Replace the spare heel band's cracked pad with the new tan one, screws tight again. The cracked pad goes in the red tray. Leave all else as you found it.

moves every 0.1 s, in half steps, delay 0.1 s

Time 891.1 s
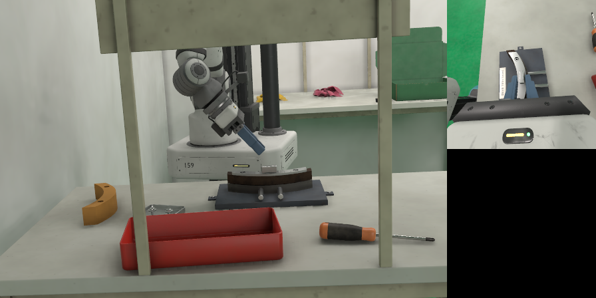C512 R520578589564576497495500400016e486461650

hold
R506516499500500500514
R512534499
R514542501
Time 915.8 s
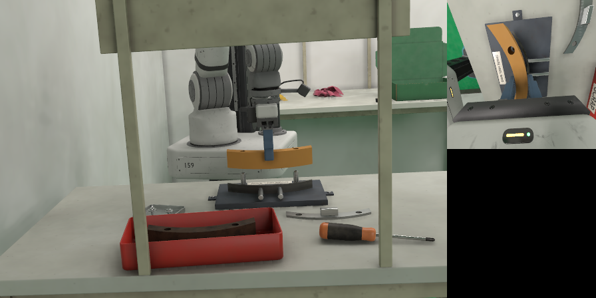C512 R525583589501600500495500400025e502460654

R498508502
R498520502500502500500
R498526502
R498526500
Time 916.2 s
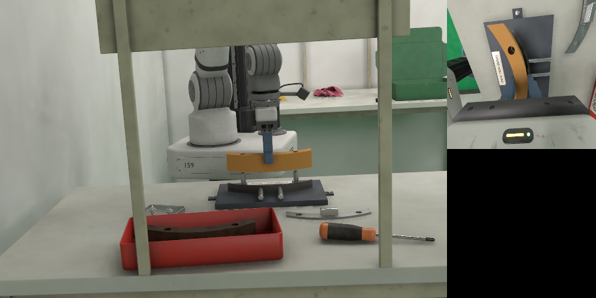C512 R524585589501600500494500400025e502461652

R498532502
R500542500
R500542500
R500538500
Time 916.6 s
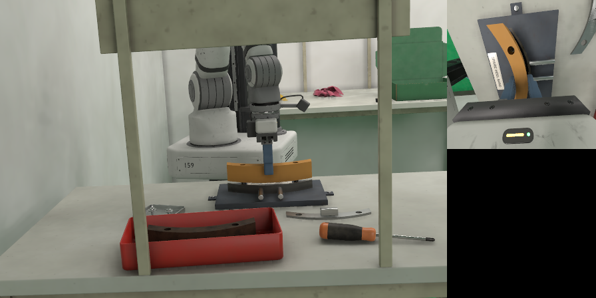C512 R524592589501600501494501400025e504463648

R500528500
R500510500
hold
R500496500
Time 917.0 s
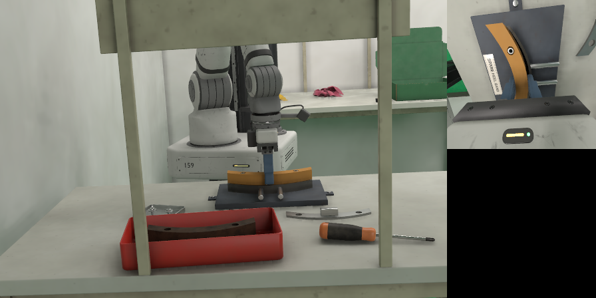C512 R524597589501600500494500400025e505465644

hold
hold
R500498500500500500514
hold
hold
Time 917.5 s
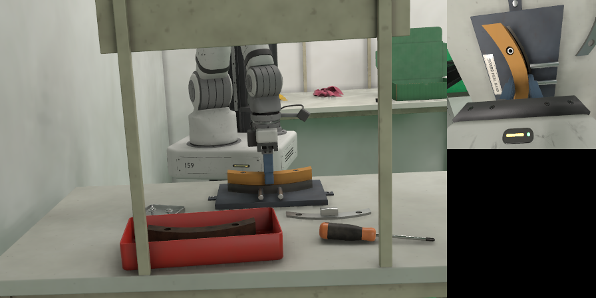C512 R524597589501600500494500400027e505465645

hold
R500496500
R500476500
R504454496500500498500
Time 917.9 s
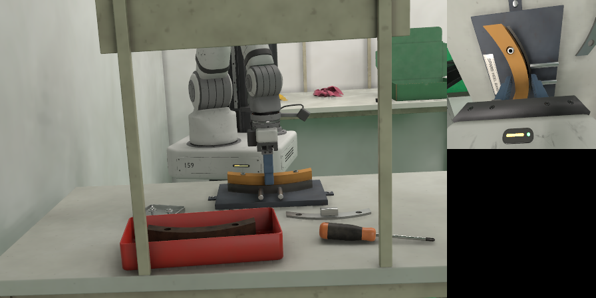C512 R524596589501600500494500400040e505465645

R514438475501502490500
R526440450504504480500
R539460422507504469500
R550482407504504459500
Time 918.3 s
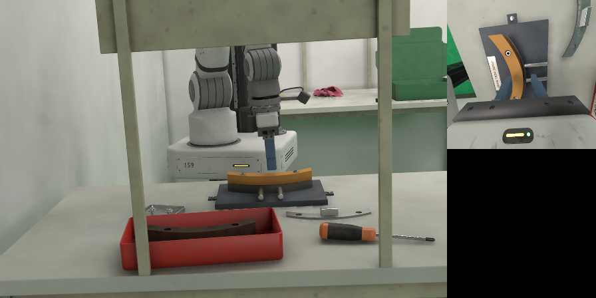C512 R527586585508600501493502400040e502463648

R555494399502502454500
R555496395498502452500
R553496395492500451500
R553500397488500451500
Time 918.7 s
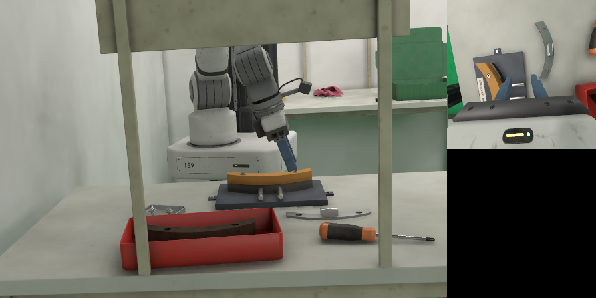C512 R537583565536593503493507400040e501471635

R544518412488500457500
R534538433489500467500
R519548460492500481500
R509542485
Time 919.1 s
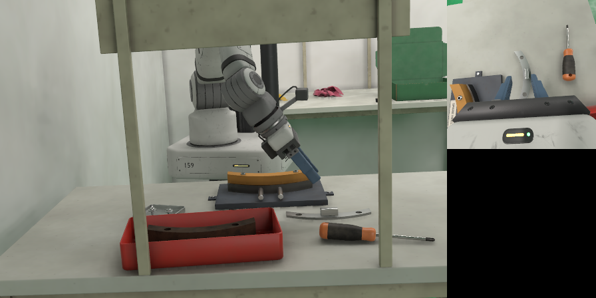C512 R546586548561579498494502400040e499482622

R502526498498500498500
hold
hold
R500500502
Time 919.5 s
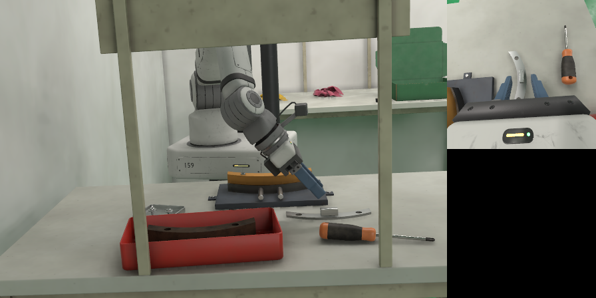C512 R547592545564577496495500400040e499486618

hold
hold
R508516499500500500490
R514532499
R518542500
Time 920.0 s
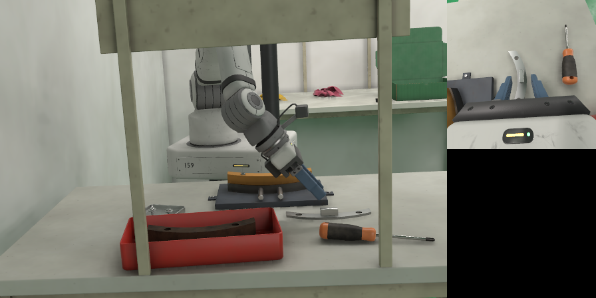C512 R548594546564577496494500400040e500487617

R518536498
R514530501
R512524499
R508514499
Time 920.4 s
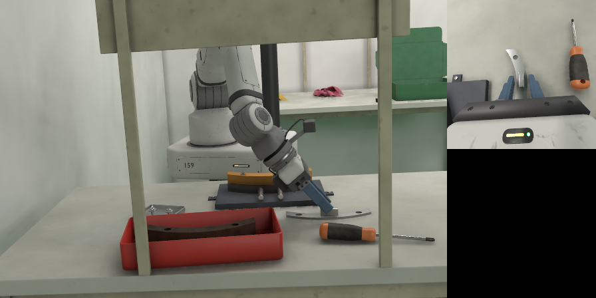C512 R552601545564577497495500400030e502491614

hold
hold
hold
R500500500500502500470
hold
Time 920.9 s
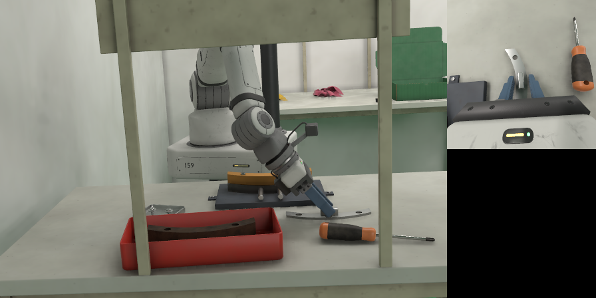C512 R552602545564577496494500400030e503492613

hold
hold
hold
hold
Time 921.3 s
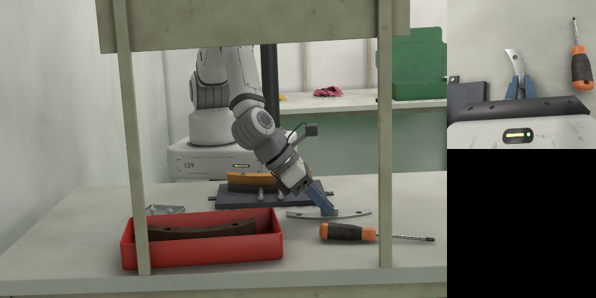C512 R552602545564577496494500400012e503492614

hold
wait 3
R498474502
R496448504
R491420515500498500500
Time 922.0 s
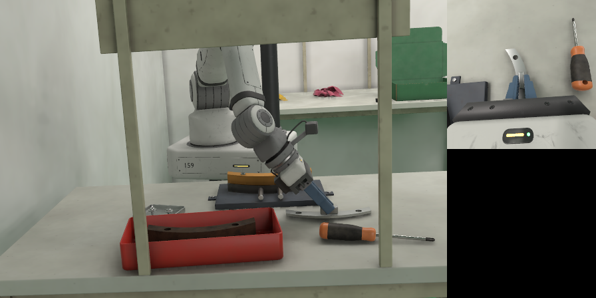C512 R552600545564577496494500400011e503491614

R481414532
R467426555502498500500
R453448577502498500500
R444474593502496500500
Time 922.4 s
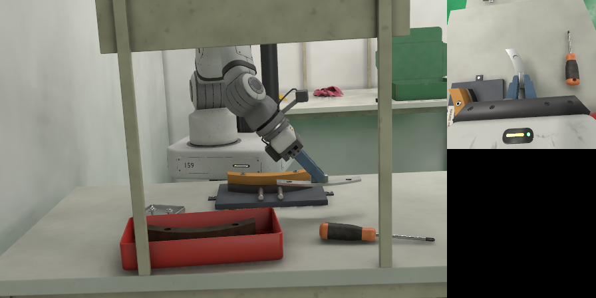C512 R547585553564577497494500400011e500480623

R440490598
R439498602
R439500600
R440500598500500500500
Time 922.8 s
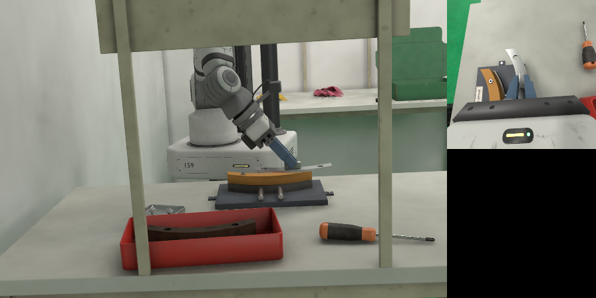C512 R535582572564577498496501400011e494470635

R446502587498502498500
R461510564
R477520538
R491518515
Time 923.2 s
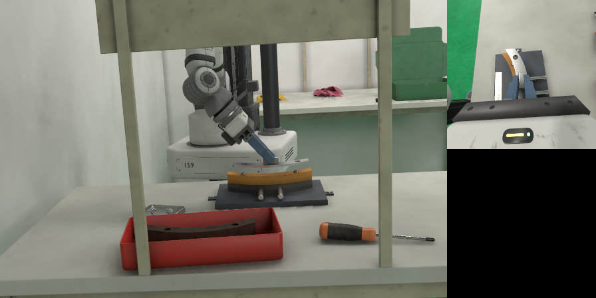C512 R525584588564576496495499400011e488464645

R497508506
hold
hold
hold
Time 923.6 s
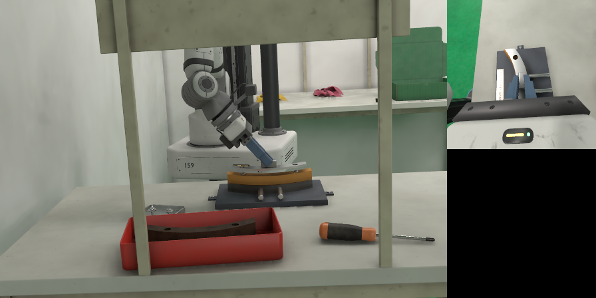C512 R525586589564577497495500400011e488464644

R500506498
R500514500
R500518500
R500514500
hold
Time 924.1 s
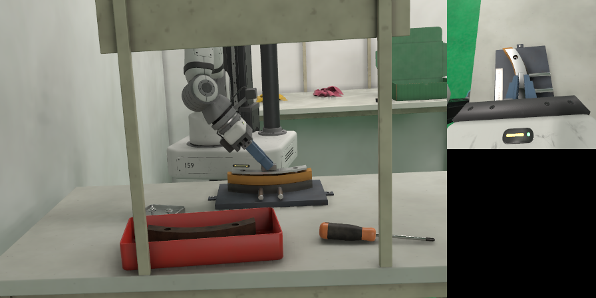C512 R525588589564577497495500400011e488465642

R500502500
hold
hold
R500500500500500500517
hold
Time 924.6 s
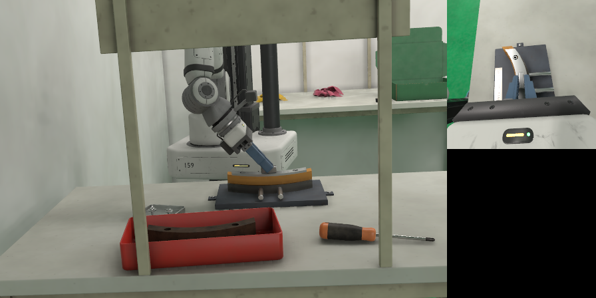C512 R525589589564577497495500400011e488466641

hold
hold
hold
hold
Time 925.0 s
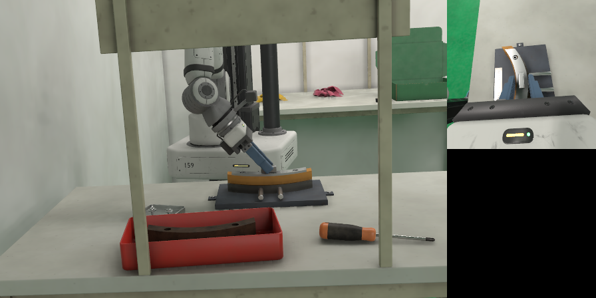C512 R525589589564577497495500400028e488466641

R496490500
R488470499498498502500
R463464491491486509500
R432478478480470518500
R407500466472456527500
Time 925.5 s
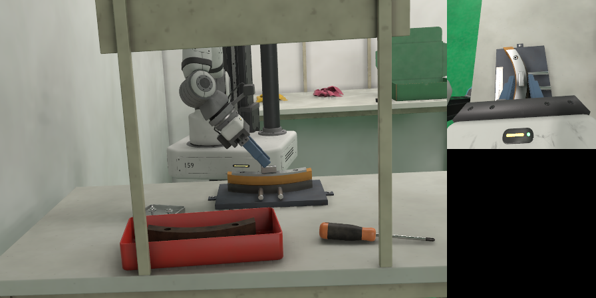C512 R522585588563578497498497400028e487463645

R396512461471446531500
R394518461471442533500
R392520459473440533500
R392520459475440534500
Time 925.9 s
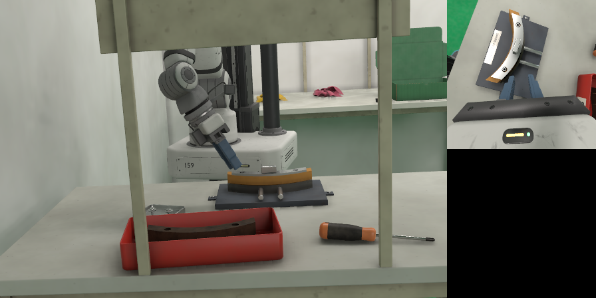C512 R502586581547588499534481408028e482465643

R392518459479438534500
R392518459483436536500
R390518460485436535500
R394518461489436535500
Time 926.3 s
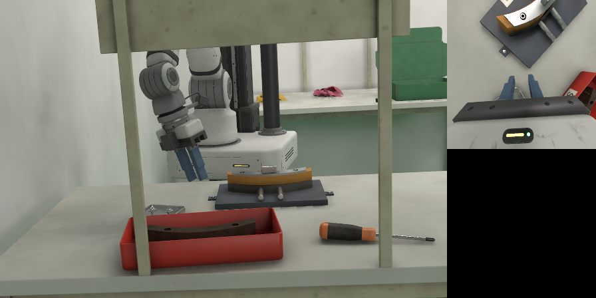C512 R480589572526597501573481434028e478468638

R400516463491440533500
R419518469494452527500
R448526481498468518500
R475524490499484510500
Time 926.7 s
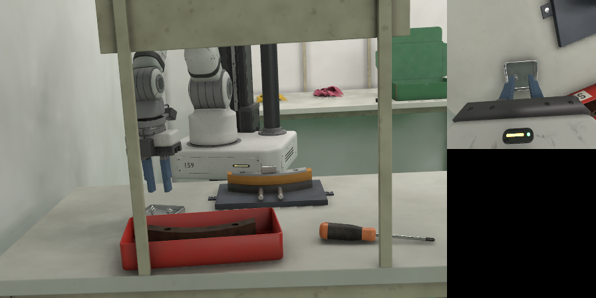C512 R461593565505600500595496469028e474473633

hold
hold
R500500502500500500500
hold
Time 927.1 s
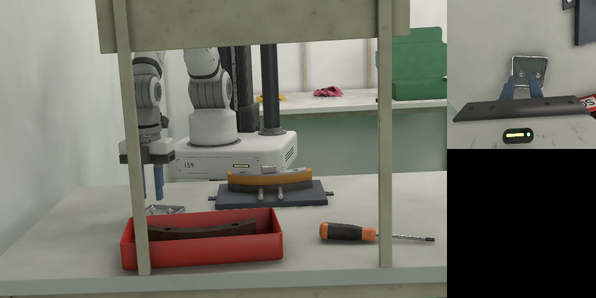C512 R458596563500600500597500476028e474474631

hold
hold
R502512500500500500496
R502524500
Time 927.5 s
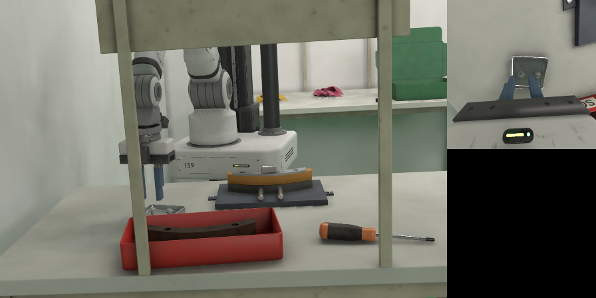C512 R458596563500600500597500476028e474475631

R500528500
R500522500
R500512502
hold
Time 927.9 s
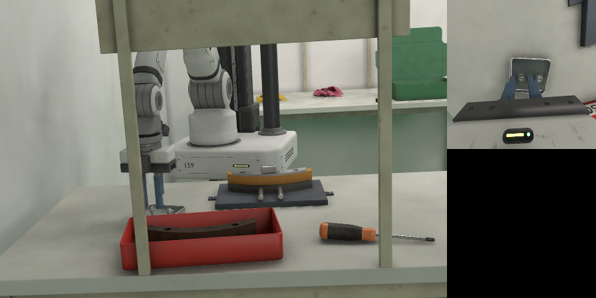C512 R458601563500600500597500477024e473477628

R500500500
hold
hold
R500500500500500500476
hold
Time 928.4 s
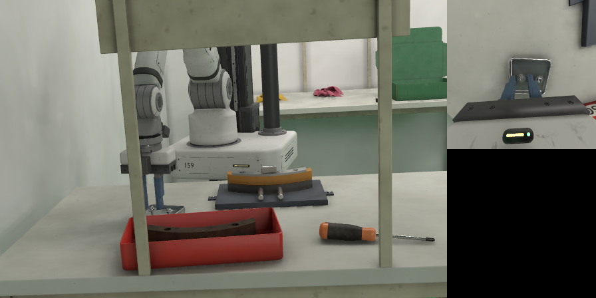C512 R458601563500600500597500476024e473477628

hold
hold
hold
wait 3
R502474502500498500500
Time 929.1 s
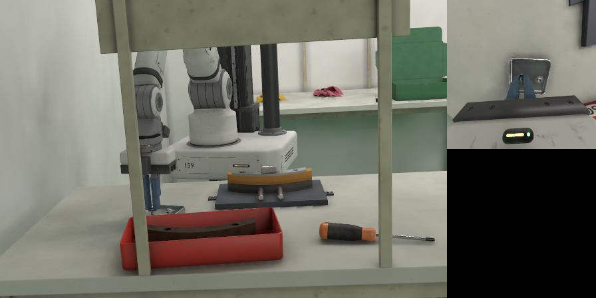C512 R458601563500600500597500477009e473477628

R506450503500490500500
R521432512500464500500
R540436525502432500500
R557452531502408498500
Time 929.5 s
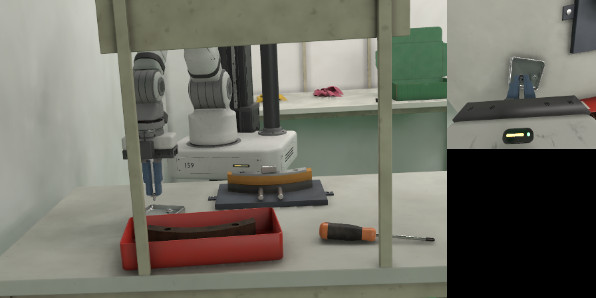C512 R460592565500600500600500492009e475473633

R563472537502394498500
R566486538502390498500
R565490536502388498500
R563492537502388498500
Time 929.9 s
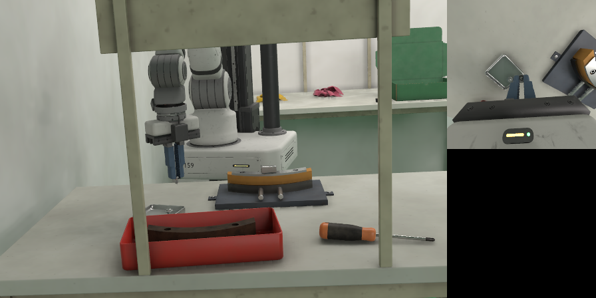C512 R473586572500600501580499561009e481466641

R563492537502388498500
R563490537502388496500
R563490537502388496500
R563492535500388496500
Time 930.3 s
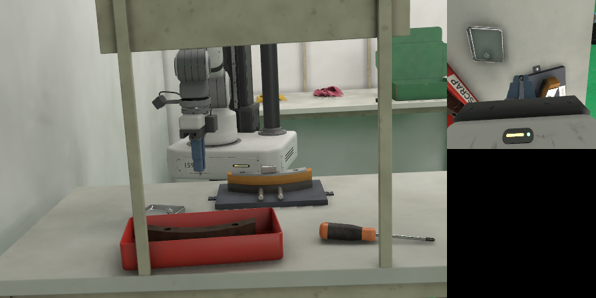C512 R486584580500600502514498599009e487463646

R563492535500388496500
R563492535500388498500
R561492535498390498500
R559492533498394498500
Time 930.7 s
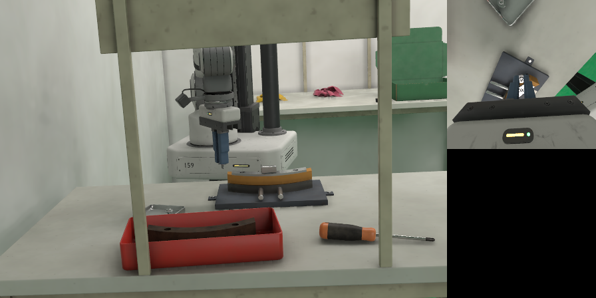C512 R499583587499600501440498580009e492460652

R553492529500402496500
R540502523500424498500
R525510514500450498500
R513510507500476500500
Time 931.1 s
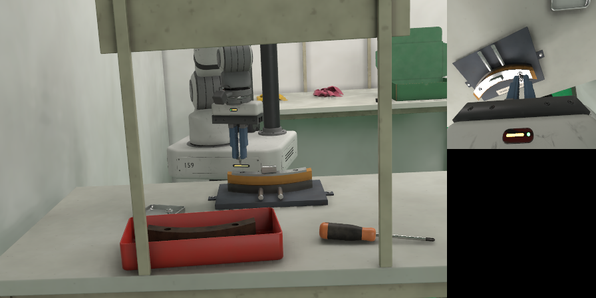C512 R508582592500600500405500531009e495458657

hold
hold
hold
hold
R500510500
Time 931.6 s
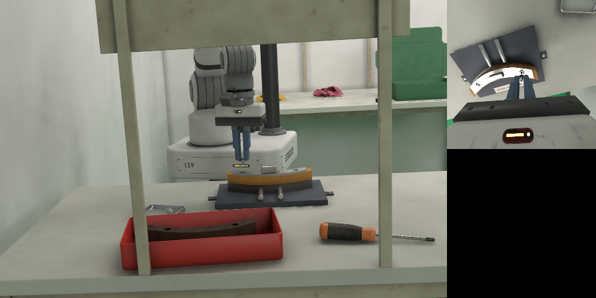C512 R509583593500600500403500525009e496458657

R500522498
R500526498
R500522498
R500516500
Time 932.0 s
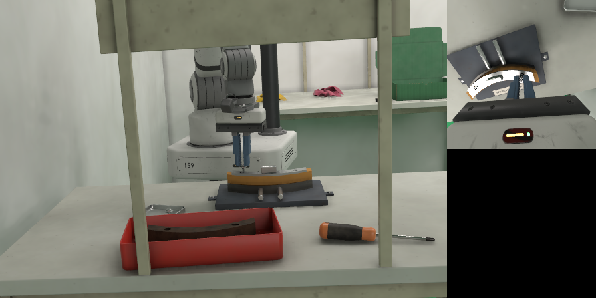C512 R509587593500600500403499525009e497459654

R500514500
R500510500
hold
hold
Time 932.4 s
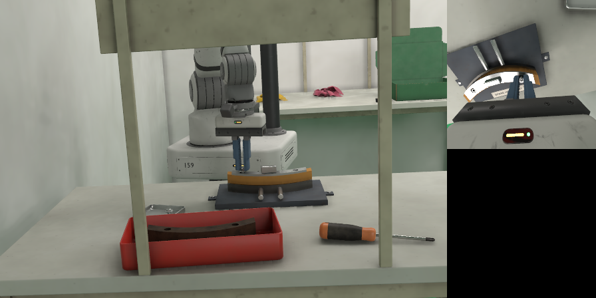C512 R509589593499600500403499525009e497460652

R502502500498550500500
R502502500498600500500
R502502500500628500500
R502502500500630500500
